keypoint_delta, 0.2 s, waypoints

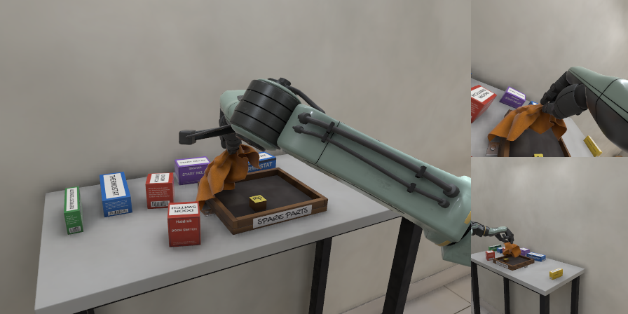R -4 205 633, -6 80 59, -7 -59 80, 0, tips 20 49 149, 33 61 150, 9 63 151, -14 52 67. Camera 339, 0 35 94, 100 -1 0

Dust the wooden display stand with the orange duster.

R499505501t500516494i496489496m499489495
